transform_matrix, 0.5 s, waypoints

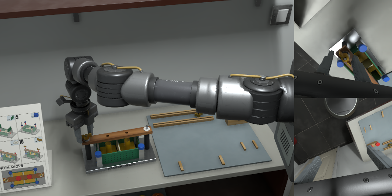R 382 -62 450, 0 0 -100, 0 100 0, 110. L 333 774 135, 0 0 -100, 79 -61 1, 44. Base. Camera -713 527 1066, 81 2 -59, 1 -100 -1
right matrix: -1.000 0.000 -0.001 0.382 0.000 1.000 0.000 -0.062 0.001 0.000 -1.000 0.450; gripper: 0.110
left matrix: 0.615 0.789 0.005 0.333 0.789 -0.615 -0.002 0.774 0.001 0.005 -1.000 0.135; gripper: 0.044
base: 0.000 0.000 0.000

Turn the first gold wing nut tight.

right matrix: -1.000 0.000 -0.001 0.381 0.000 1.000 0.001 -0.062 0.001 0.001 -1.000 0.450
left matrix: 0.397 0.918 0.003 0.295 0.918 -0.397 0.001 0.766 0.003 0.003 -1.000 0.135
